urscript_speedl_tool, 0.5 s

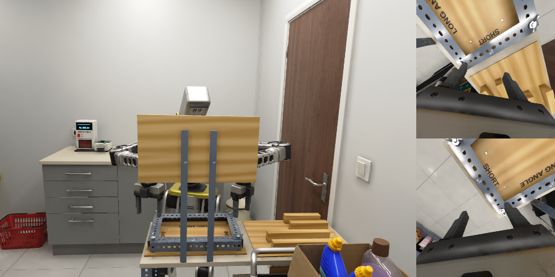R -227 497 1050, -1 100 -1, 96 1 -29, 81. L 154 496 1082, 0 100 -1, 64 1 77, 80. Base. Camera 631, 0 17 98, 100 -3 0

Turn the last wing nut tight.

speedl(in_tool([0.158, -0.144, -0.090, 0.00, 0.00, -0.06]), a=5) # right
rq_move(69) # right
speedl(in_tool([0.088, 0.196, -0.089, 0.01, 0.00, 0.00]), a=5) # left
rq_move(70) # left
set_base([0.000, 0.000, 0.000])
